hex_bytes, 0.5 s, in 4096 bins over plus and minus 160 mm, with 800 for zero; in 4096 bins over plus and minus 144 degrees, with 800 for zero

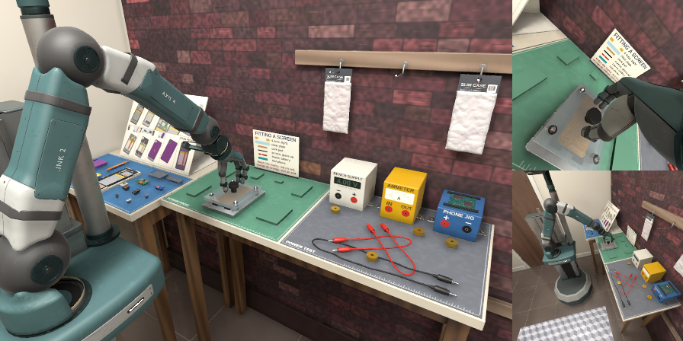R -93 468 919, -2 100 1, 58 0 81, 52, tips 15 14 124, 21 80 125, 4 80 125. Base. Camera 533, -2 42 91, 100 4 0

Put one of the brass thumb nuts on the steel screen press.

80880167F7AD801800766800800800800800800800800800800800800
